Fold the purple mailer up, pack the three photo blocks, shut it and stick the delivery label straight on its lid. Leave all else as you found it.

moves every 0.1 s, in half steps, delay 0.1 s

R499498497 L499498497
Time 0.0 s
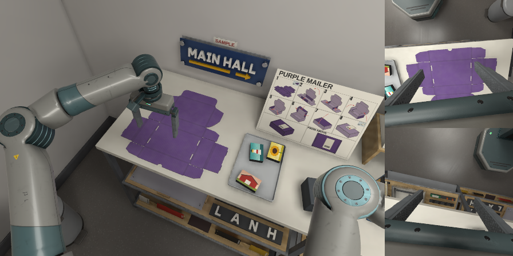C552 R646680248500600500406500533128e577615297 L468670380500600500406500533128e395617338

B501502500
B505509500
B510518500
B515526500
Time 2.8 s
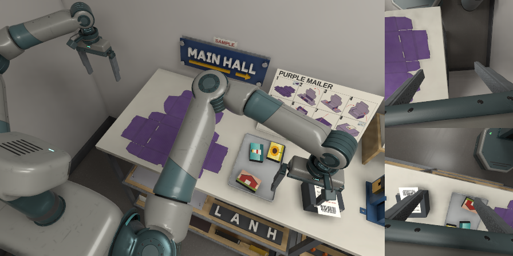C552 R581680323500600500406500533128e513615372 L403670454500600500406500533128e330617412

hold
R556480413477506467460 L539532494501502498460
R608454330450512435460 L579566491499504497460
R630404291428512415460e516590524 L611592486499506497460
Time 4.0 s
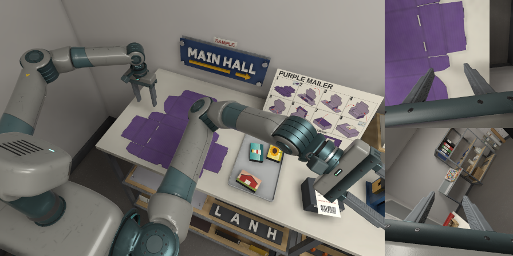C552 R601602281571498430469589466070e511650380 L447709449503600497408504539075e363633423

R351276632414504429500
R327308653420508431500 L503504499
R310340665424510431500
R295376675429512431500e565642440
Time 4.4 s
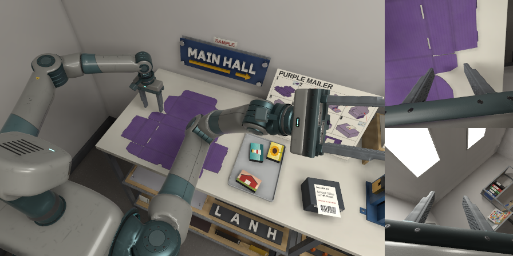C552 R575563305556438445500566425070e507672379 L452716448504600498408505539075e369639424

R284408681433512430500e590622424
R273442681438512428500e595600419
R265470680441514427500e607572415
R259506673446514425500
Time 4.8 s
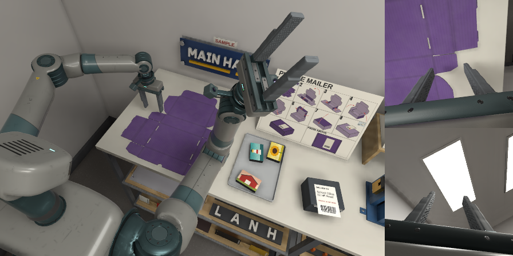C552 R537547338519405475514528405070e520693368 L452716448504600498408505539075e369639424

R255536667451514422500
R257572657454514420500
R261602646460514417500
R272636631463512414500
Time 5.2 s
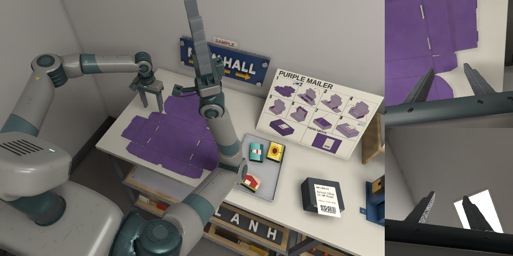C552 R493555368473404503510494401070e537698355 L452716448504600498408505539075e368639424

R280662619468512412500e567470456
R297690604472510409500
R316714590475508406500
R342740577478506403500e546454475
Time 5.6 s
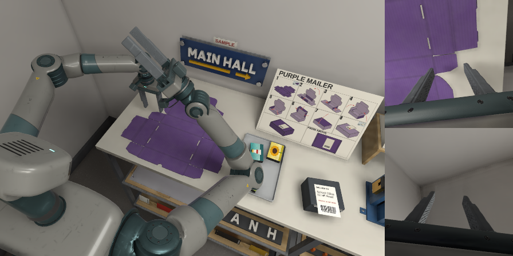C552 R455585389430432523495473404070e549694347 L452716448504600498408505539075e369639424

R370760567480506399500
R408776554483504396500
R444788542485502393500e529444492
R496794533485498391500e530442490
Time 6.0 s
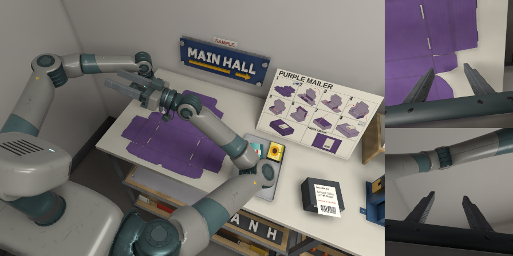C552 R433632401406487530475472407070e556687343 L452716448504600498408505539075e369639424

R545792522486496389500e530434490
R601776512485494386500
R645754504484494384500
R692720499481496385500
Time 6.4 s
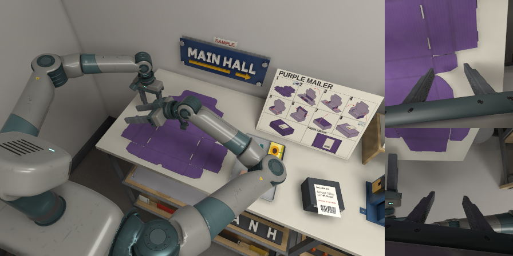C552 R442684406418551526462486408070e562677341 L452716448504600498408505539075e369639424

R711680494482496394500e517428494
R658608492486498426500
R579546495
R520510497497500486500
